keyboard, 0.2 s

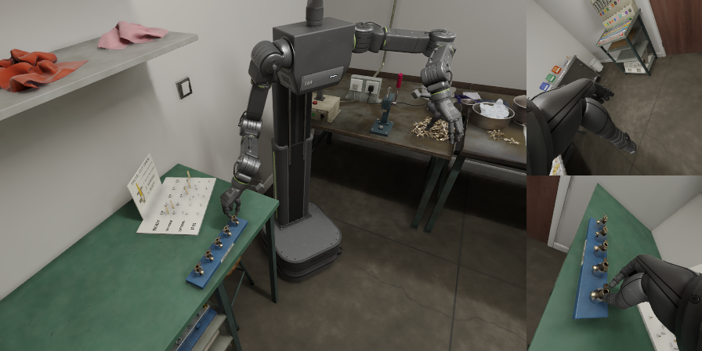R -163 799 748, 0 100 0, -81 0 -58, 5, tips 12 27 104, 13 52 105, 5 37 62, -8 34 55, -18 33 50. L 578 565 862, 0 100 0, -44 0 90, 81, tips 13 10 103, 18 -89 104, 3 -90 105, -11 -90 102, -24 -88 86. Base. Camera 880, -4 64 77, 100 6 0

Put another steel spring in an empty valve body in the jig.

R> a15 r13 w9 i1 e1
